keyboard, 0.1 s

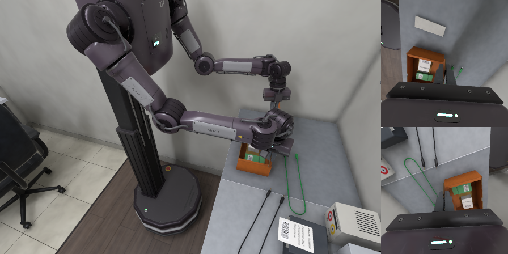R 279 585 465, 16 98 12, -83 7 56, 2. L 377 588 742, 4 98 -18, 99 -6 -10, 6. Base. Camera 753, -4 66 75, 100 5 0

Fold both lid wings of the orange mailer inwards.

R> a7 f1 w5 e7 l2 x2 L> a9 f2 w1 k4 q7 l2 z2
